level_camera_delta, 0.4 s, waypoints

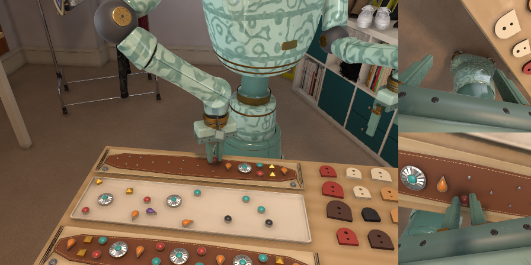R 41 592 728, 0 100 -1, -95 0 -30, 17. L 544 527 791, 0 100 0, -88 0 -48, 110. Base. Camera 628, 0 57 82, 100 1 0

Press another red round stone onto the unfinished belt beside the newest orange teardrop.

R499517502500500500483 L500500500
